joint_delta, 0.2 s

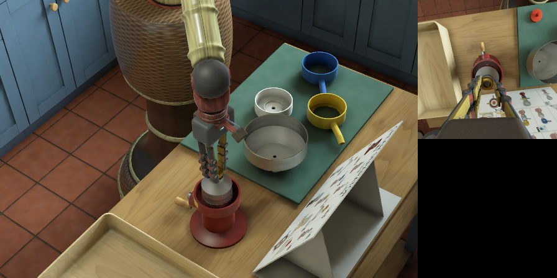R joints 36 40 19 62 0 59 141, 630 -434 222, 0 1 -100, -5 100 1, 29. Torso joints 246. Camera 1427 -1200 1444, -51 48 -71, 71 70 -4

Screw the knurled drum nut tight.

R501500500499500499749513
